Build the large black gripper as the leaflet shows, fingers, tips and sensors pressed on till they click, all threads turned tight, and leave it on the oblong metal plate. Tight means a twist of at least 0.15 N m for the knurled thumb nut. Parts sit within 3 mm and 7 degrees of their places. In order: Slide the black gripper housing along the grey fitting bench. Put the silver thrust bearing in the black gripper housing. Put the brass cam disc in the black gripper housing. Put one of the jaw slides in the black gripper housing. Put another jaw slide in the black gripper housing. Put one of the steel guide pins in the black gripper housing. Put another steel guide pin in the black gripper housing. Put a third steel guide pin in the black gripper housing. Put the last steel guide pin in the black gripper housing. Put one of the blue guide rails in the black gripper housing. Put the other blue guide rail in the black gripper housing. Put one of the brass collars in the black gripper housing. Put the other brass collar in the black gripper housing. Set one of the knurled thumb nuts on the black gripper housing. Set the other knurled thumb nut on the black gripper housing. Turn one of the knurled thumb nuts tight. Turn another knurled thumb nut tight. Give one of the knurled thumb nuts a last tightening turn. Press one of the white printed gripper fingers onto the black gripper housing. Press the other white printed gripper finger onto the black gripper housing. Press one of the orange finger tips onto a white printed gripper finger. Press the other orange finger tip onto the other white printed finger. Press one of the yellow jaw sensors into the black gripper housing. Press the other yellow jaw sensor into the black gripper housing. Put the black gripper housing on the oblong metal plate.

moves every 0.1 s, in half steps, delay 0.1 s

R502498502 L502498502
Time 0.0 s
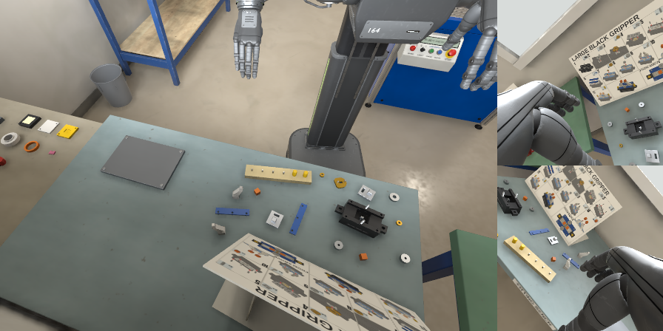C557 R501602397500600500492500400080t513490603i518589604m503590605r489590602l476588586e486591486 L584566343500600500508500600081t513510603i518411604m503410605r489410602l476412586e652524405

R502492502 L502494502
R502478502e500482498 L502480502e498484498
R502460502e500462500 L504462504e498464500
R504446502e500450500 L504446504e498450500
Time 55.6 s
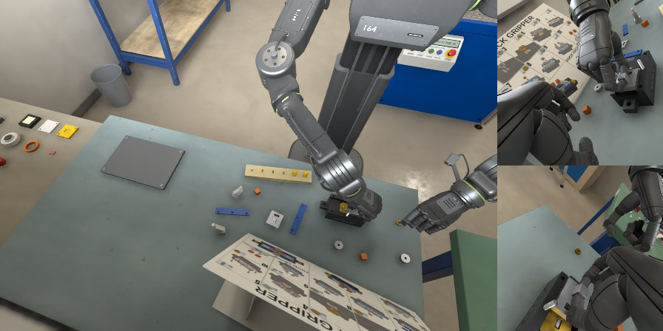C557 R570659318503600500595497470001t515531590i515552591m505537553r491536547l482535543e516600389 L594650307479598494587522544013t514479591i514442591m505463563r492466555l482467550e685584351

R500506502
R498506502
R498504504498500502500
R498502504496500502500
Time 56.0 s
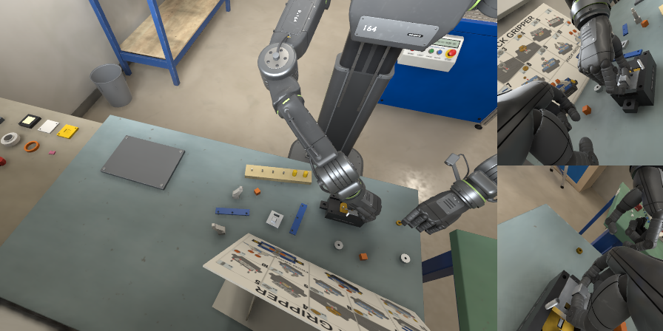C557 R570660318504600501595497470001t515531590i515552591m505537553r491536547l482535543e516601389 L594650307479598494587522544013t514479591i514442591m505463563r492466555l482467550e685584351

hold
hold
hold
Rt501505498i501495498
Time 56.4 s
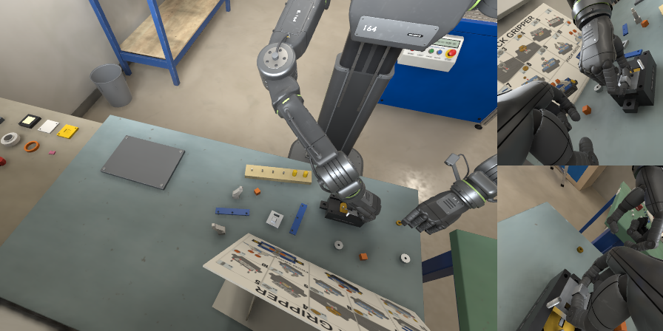C557 R570660318503600499595497470001t515531590i515552591m505537553r491536547l482535543e516601389 L594650307479598494587522544013t514479591i514442591m505463563r492466555l482467550e685584351

Rt500502499i500498499
Rt500499500i500501500
Rt500498500
Rt500498500i500502500
Rt500497500i500503500
Rt500496500i499504500
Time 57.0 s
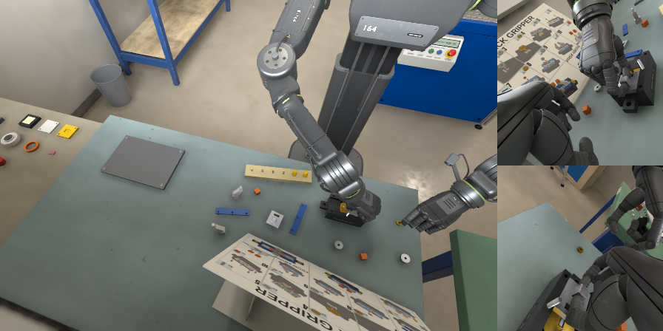C557 R570660318503600499595497470004t515529590i515554592m505537553r491536547l482535543e516601389 L594650308479598494587522544013t514479591i514442591m505463563r492466555l482467550e685584351

Rt500495500i500502500m500499503r500500501l500499502
Rt500496500m500500505r500498505l500499503
R500498502i500499500m500500506r500499504l500499502
R500496502m500500505l501499504
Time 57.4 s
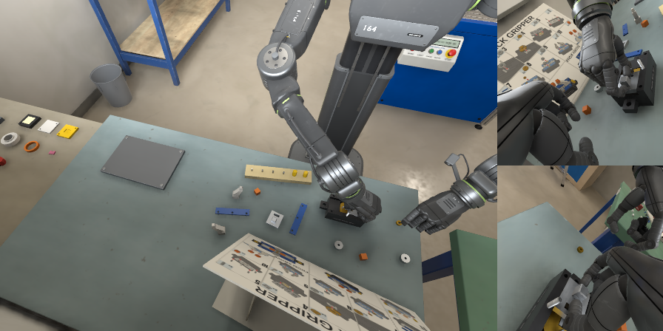C557 R570660318503600499595497470010t514524590i515556592m505537557r491534551l481534546e516601389 L594650307479598494587522544013t514479591i514442591m505463563r492466555l482467550e685584351

R500486502t500499500m500500505r501498503
R498474502r501498503l501500503
R498464502m500500502r500499503
R500460504l500500502e492478495
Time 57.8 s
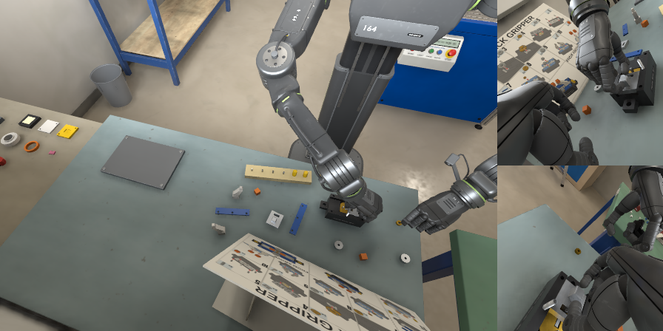C557 R570657318503600499595497470010t514523590i514556592m505537562r492533554l482533549e515599389 L594650307479598494587522544013t514479591i514442591m505463563r492466555l482467550e685584351

R500462504e492478495
R498468504r500501501e494482494
R498480502e498490498
R500488502
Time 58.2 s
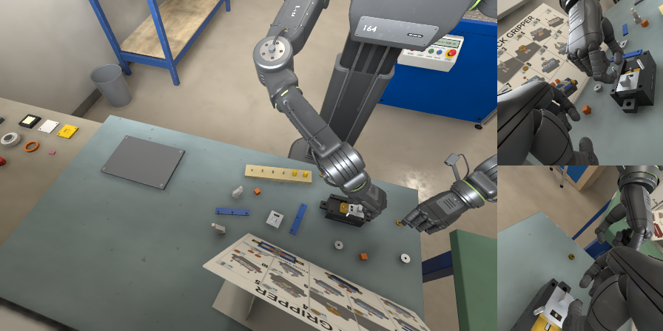C557 R570652318503600499595497470010t514523590i514556592m505537562r492534555l482533550e513596389 L594650308479598494587522544013t514479591i514442591m505463563r492466555l482467550e685584351

hold
hold
hold
B501500500
B507499500
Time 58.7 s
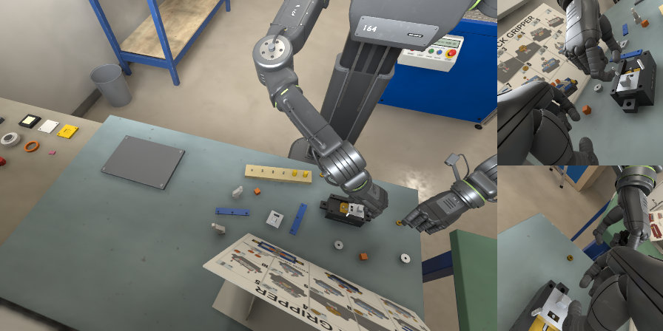C557 R570651318503600499595497470010t514523590i514556592m505537562r492534555l482533550e513596388 L594650307479598494587522544013t514479591i514442591m505463563r492466555l482467550e685584351

B518499500
B524499501
B522498501
B513499500
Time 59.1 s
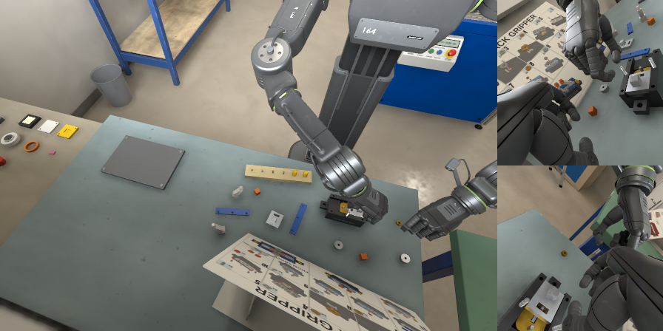C557 R567652311503600500595497470010t514523590i514556592m505537562r492534555l482533550e510596380 L592650300479598494587522544013t514479591i514442591m505463563r492466555l482467550e682584343

hold
hold
hold
hold
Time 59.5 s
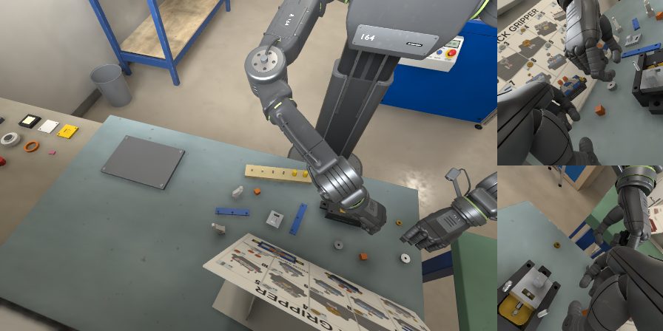C557 R567651310503600499595497470010t514523590i514556592m505537562r492534555l482533550e509596380 L591649299479597493587522544013t514479591i514442591m505463563r492466555l482467550e682584343

hold
hold
R498498504
hold
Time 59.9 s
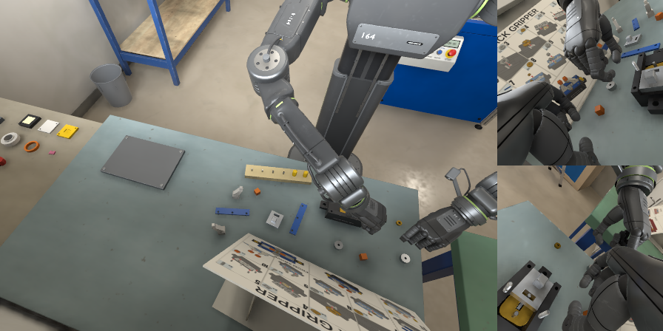C557 R566652309503600500595497470010t514523590i514556592m505537562r492534555l482533550e510596380 L591650298479598494587522544013t514479591i514442591m505463563r492466555l482467550e682584342

hold
hold
hold
R486500497500502500500t500498500i500501500
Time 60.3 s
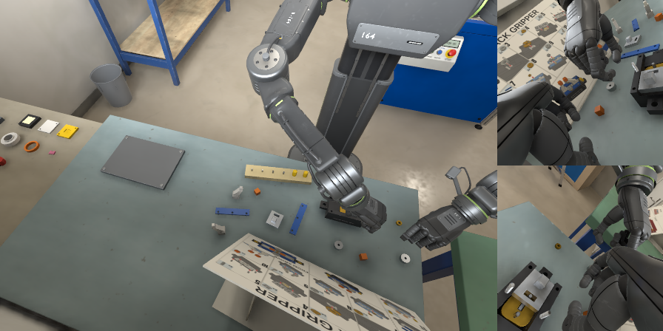C557 R566651309503600499595497470010t514523590i514556592m505537562r492534555l482533550e510596380 L591650299479598494587522544013t514479591i514442591m505463563r492466555l482467550e682584342

R469500492500506500500
R437502495500508502500i500501500
R410504499500508502500
R386506505500508502500
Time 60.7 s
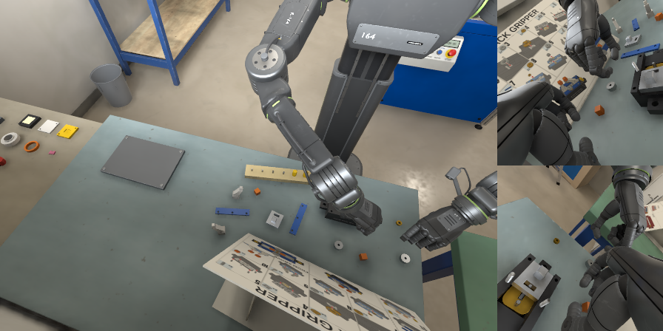C557 R560652308502600500594498467012t514522590i514557592m505537562r492534555l482533550e507596381 L591650298479598494587522544013t514479591i514442591m505463563r492466555l482467550e682584342

R376508508500508502500
R375510512500508502500e462498529
R375514514500508502500e466498527
R377518516500508502500e472498524
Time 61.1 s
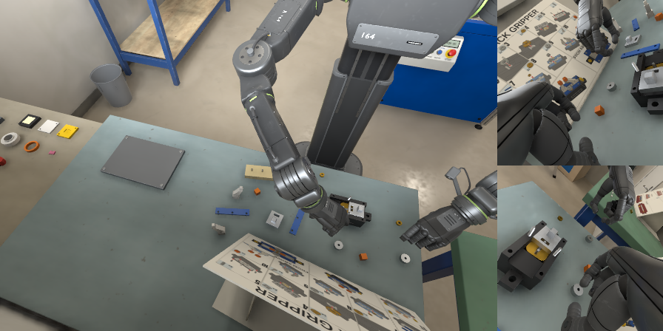C557 R539654309501600500593499463013t514521590i514557592m505537562r492534555l482533550e500596387 L591650298479598494587522544013t514479591i514442591m505463563r492466555l482467550e682584342

R383522517500508502500
R399524516500508502500
R419524516500508502500
R441522513500508502500
